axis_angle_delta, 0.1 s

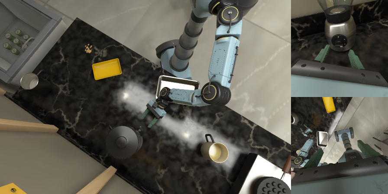R 349 69 702, 0 0 -100, 0 -100 0, 110. L 454 554 118, 72 55 -43, 44 -84 -33, 61. Camera 467 641 1199, -4 -21 -98, -98 21 -1

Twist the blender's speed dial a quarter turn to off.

right position: 0.0 0.0 0.0
left position: 1.5 1.5 -1.5; rotation: 0.45 -0.88 0.13 3.9
